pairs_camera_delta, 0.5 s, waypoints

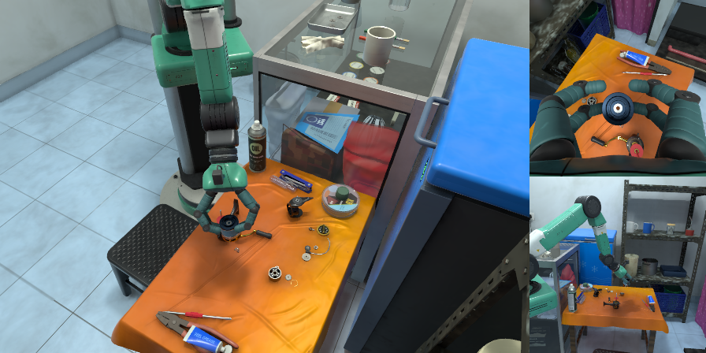R -75 120 743, 7 100 4, -100 7 4, 27, tips 18 -22 130, 18 22 131, -18 25 132, -18 -25 132. Camera 792, 0 -69 -72

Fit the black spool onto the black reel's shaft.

position x=-32 y=-53 z=+62 rotation rx=+2.2 ry=+0.1 rz=+5.6 thumb thumb_x=+0 thumb_y=+0 thumb_z=+0 index index_x=+0 index_y=+0 index_z=+0 middle middle_x=+0 middle_y=-21 middle_z=-10 ring ring_x=+0 ring_y=+21 ring_z=-11
